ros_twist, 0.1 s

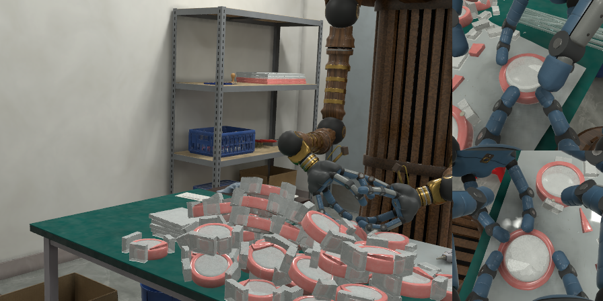R 473 74 85, -19 75 -63, 80 -26 -54, 120, tips 0 -69 179, 69 0 179, -1 70 179, -70 1 179. L 450 85 63, 58 -74 -34, -41 -62 67, 152, tips 0 142 158, 140 0 160, 0 -30 179, -30 0 179. Camera 2014 884 520, -75 -65 -16, -66 75 4

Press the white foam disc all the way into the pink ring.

right_twist: {linear: {x: 0.000, y: 0.002, z: 0.034}, angular: {x: 0.00, y: 0.00, z: 0.00}}
right_gripper: {position: 0.121}
right_thumb: {thumb_x: 0.000, thumb_y: 0.000, thumb_z: 0.000}
right_index: {index_x: 0.000, index_y: 0.000, index_z: 0.000}
right_middle: {middle_x: 0.000, middle_y: 0.000, middle_z: 0.000}
right_ring: {ring_x: 0.000, ring_y: 0.000, ring_z: 0.000}
left_twist: {linear: {x: 0.000, y: 0.000, z: 0.000}, angular: {x: 0.00, y: 0.00, z: 0.00}}
left_gripper: {position: 0.151}
left_thumb: {thumb_x: 0.000, thumb_y: 0.000, thumb_z: 0.000}
left_index: {index_x: 0.000, index_y: 0.000, index_z: 0.000}
left_middle: {middle_x: 0.000, middle_y: 0.000, middle_z: 0.000}
left_ring: {ring_x: 0.000, ring_y: 0.000, ring_z: 0.000}
